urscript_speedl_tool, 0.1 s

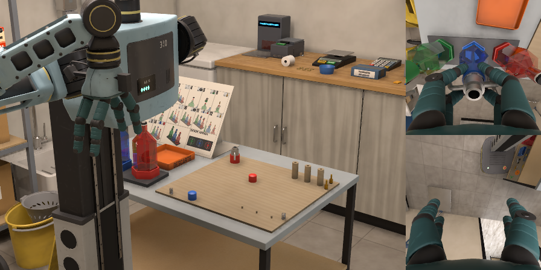R -178 354 1007, 0 100 0, 48 0 88, 112, tips 19 -66 131, 19 66 131, -19 66 131, -19 -66 131. L -324 622 1991, 0 100 0, 85 0 -53, 14, tips 21 14 130, 19 -16 130, -19 -7 129, -19 8 128. Base. Camera 839, 0 33 94, 100 1 0

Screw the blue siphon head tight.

speedl(in_tool([0.000, 0.000, 0.000, 0.00, 0.00, 0.00]), a=5) # right
rq_move(0) # right
set_thumb([0.000, 0.000, 0.000]) # right
set_index([0.000, 0.000, 0.000]) # right
set_middle([0.000, 0.000, 0.000]) # right
set_ring([0.000, 0.000, 0.000]) # right
speedl(in_tool([0.000, -0.003, 0.002, -0.03, 0.03, 2.02]), a=5) # left
rq_move(255) # left
set_thumb([0.000, 0.000, 0.000]) # left
set_index([0.000, 0.000, 0.000]) # left
set_middle([0.000, -0.006, 0.010]) # left
set_ring([0.000, 0.009, 0.014]) # left
set_base([0.000, 0.000, 0.00])
